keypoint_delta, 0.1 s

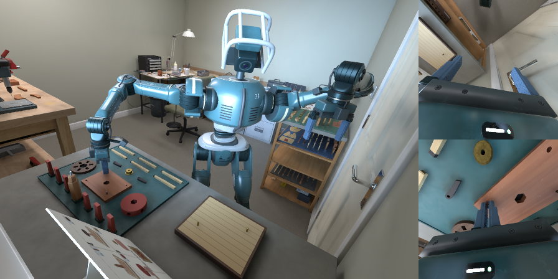R -386 540 672, -1 100 0, 44 1 -90, 4. L 418 255 595, 0 100 0, 99 0 11, 110. Base. Camera 575, 5 46 89, 99 -10 0

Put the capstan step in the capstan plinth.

R500495500503501495499501503
